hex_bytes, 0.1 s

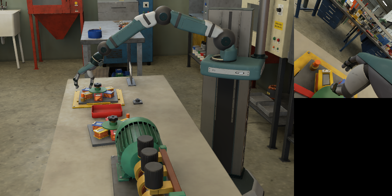R -341 601 1904, 0 100 0, -100 0 5, 58, tips 22 22 123, 21 94 125, 4 94 125. Base. Camera 681, 0 33 94, 100 1 0

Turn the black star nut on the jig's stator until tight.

8008008008008008003437E97B07FE8008008008008008007FD8007FD
